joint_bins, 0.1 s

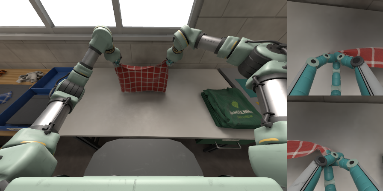R joints 100 29 -96 78 -131 81 -30, 711 -181 1117, 55 0 -84, -42 -87 -27, 17, tips 0 13 139, -18 5 137, -6 -17 140. L joints 71 19 -39 79 79 -123 -160, 710 182 1117, 55 1 -84, 48 -82 31, 0, tips 0 5 147, 1 -5 144, -13 -4 148. Torso joints 434. Base. Head 0 49. Camera 106 0 1466, 66 0 -75, 0 -100 0

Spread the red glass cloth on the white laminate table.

126 131 127 135 126 129 133 93 128 128 128 128 128 128 128 128 128 122 130 128 135 131 123 130 90 128 128 128 128 128 128 128 128 128 128 128 128 128 128 128
